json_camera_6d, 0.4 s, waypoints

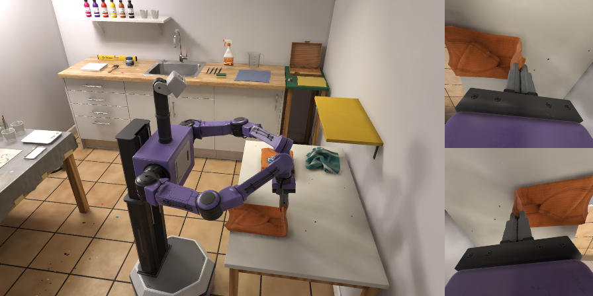R 268 238 1323, 12 85 51, -98 2 20, 6. L 289 167 1436, 12 85 51, 98 -2 -20, 7. Base. Camera 1094, 0 -85 -53
{"right": {"position": [0.268, 0.238, 1.323], "rotation": [-0.160, 0.524, -0.837, -0.980, 0.018, 0.199], "gripper": 0.006}, "left": {"position": [0.289, 0.167, 1.436], "rotation": [0.158, -0.527, 0.835, 0.981, -0.016, -0.195], "gripper": 0.007}, "base": [0.000, 0.000, 0.000]}

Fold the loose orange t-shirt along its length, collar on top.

{"right": {"position": [0.278, 0.239, 1.321], "rotation": [-0.161, 0.524, -0.837, -0.980, 0.019, 0.200], "gripper": 0.008}, "left": {"position": [0.299, 0.168, 1.434], "rotation": [0.158, -0.527, 0.835, 0.980, -0.018, -0.197], "gripper": 0.005}, "base": [-0.007, 0.000, 0.000]}
